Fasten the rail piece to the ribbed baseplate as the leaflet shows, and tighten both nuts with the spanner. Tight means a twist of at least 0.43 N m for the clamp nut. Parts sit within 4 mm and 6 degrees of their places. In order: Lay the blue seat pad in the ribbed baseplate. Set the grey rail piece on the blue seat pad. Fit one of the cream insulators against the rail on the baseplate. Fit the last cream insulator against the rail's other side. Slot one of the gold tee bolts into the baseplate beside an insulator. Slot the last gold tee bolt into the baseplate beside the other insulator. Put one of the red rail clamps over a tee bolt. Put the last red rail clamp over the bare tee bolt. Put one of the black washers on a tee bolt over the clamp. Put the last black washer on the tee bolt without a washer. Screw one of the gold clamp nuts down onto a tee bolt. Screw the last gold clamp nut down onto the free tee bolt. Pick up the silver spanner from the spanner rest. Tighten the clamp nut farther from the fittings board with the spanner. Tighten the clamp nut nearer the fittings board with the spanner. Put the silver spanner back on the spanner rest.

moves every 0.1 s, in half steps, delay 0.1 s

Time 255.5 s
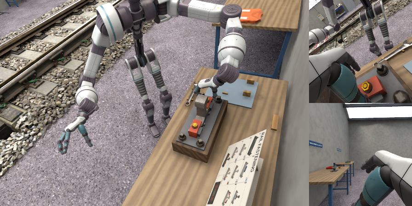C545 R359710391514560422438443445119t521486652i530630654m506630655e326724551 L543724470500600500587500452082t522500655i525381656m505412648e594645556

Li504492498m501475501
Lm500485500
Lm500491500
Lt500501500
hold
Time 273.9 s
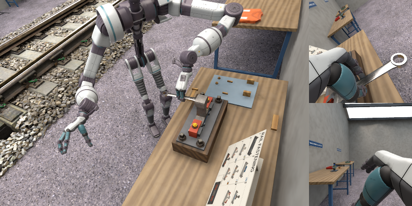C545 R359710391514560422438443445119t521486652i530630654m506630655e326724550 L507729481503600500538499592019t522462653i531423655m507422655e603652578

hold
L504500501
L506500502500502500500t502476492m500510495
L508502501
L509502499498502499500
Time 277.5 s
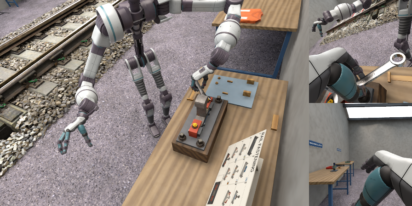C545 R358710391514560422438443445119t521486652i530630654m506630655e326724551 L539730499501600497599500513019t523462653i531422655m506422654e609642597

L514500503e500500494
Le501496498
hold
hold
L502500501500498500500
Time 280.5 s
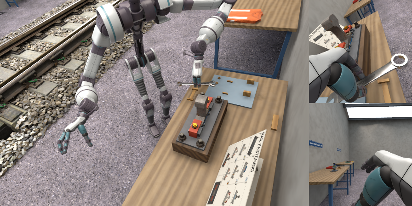C545 R359710391514560422439443445119t521486652i530630654m506630655e326724550 L536741522500600501505499600019t521463653i531424655m506423655e609651632

L494532513501434496500t503475492m500509496e489558452
L492532512501434496500e485566444
L491536514501436496500e482572441
L491536514501436496500e474578438
L490542516501438496500e470578439
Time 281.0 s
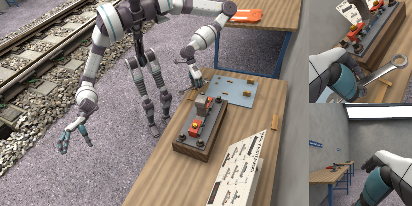C545 R359710391514561422438443445119t521486652i530630654m506630655e326724551 L534750525500600501447499585019t522463653i531424655m506423655e606667620

L487552519503442497500
L485558518504450495500
L486558516504462495500
L489552513503476497500
L493540508e485526489
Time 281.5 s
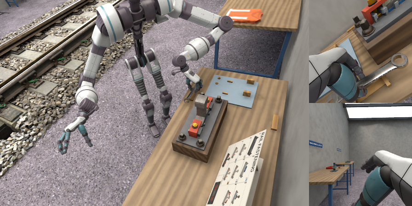C545 R359710391514560422438443445119t521486652i530630654m506630655e326724550 L531763530501600502413500549019t522463653i531424655m506423655e597686609

L499524504503496499500e492510493
L500512500e497504497
L500506500500500500500e498502499
Le500502500
hold
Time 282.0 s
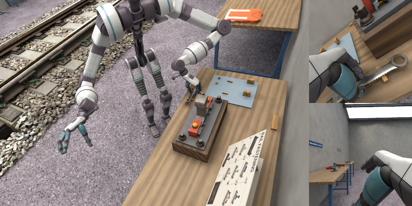C545 R359710391514560422439443445119t521486652i530630654m506630655e326724550 L530770531501600503411500545019t522463653i531424655m506423654e595690608

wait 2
L500502500t502486496i499510497m501505498
Lt500499500i500501500m500501500
Lt500501500i500499500m500499500
hold
Li500499500m500499500
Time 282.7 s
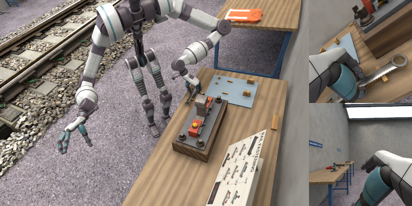C545 R359710391514560422439443445119t521486652i530630654m506630655e326724550 L530770531501600503411500545023t522466654i531423655m506422655e595690608

Lt500500499i500499500m500499500
Lt500504500i500496500m500495500
Lt500508499i500490499m500491499
Lt500506500i499492500m500493500
Lt500502500i499495500m500497500
hold
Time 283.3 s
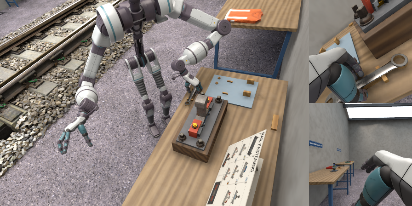C545 R359710391514560422438443445119t521486652i530630654m506630655e326724550 L530770531501600503411500545038t521472653i530414655m506413654e595690608

Lt500498500i500501500
L500496500
L502490501
L504478499
L502466494
L501452485498500499500t500503500i500496500m500497500e508484488
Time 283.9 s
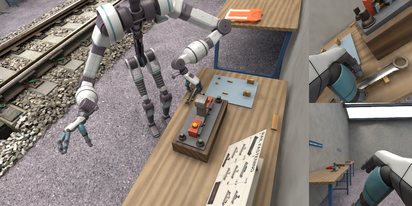C545 R359710391514560422439443445119t521486652i530630654m506630655e326724550 L531767531501600503411500545036t522470653i530414655m506414654e595689609

L501436473496500499500t500507500i500493500m500493500e509480480
L502424463494500498500t500510500i500490500m500490500e509478473
L504414451492500497500t500510500i500490500m500490500e507478467
L505416447492500497500t500507500e506478464
L504422451492500499500e504478463
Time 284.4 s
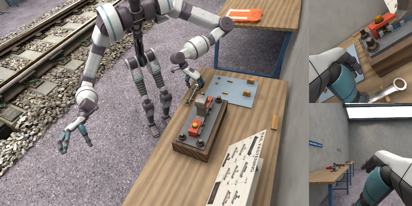C545 R359710391514560422438443445119t521486652i530630654m506630655e326724550 L531747521503600497411504545057t521481653i530403655m506403654e598684603

L503440461494500500500
L503458473496500499500
L501476484
L500490494
hold
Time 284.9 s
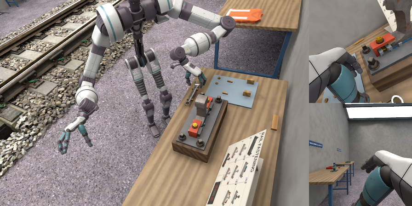C545 R359710391514560422438443445119t521486652i530630654m506630655e326724550 L532735513503600494411506545062t521483653i530401655m506401654e598680596

hold
hold
hold
hold
hold
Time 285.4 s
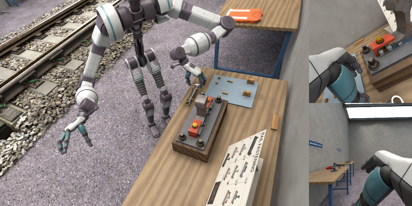C545 R359710391514560422438443445119t521486652i530630654m506630655e326724550 L532735513503600493411506545062t521483653i530401655m506401654e598680596

hold
hold
hold
hold
hold
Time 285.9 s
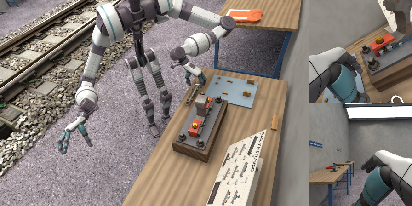C545 R359710391514560422438443445119t521486652i530630654m506630655e326724550 L532735513503600493411506545062t521483653i530401655m506401654e598680596

done
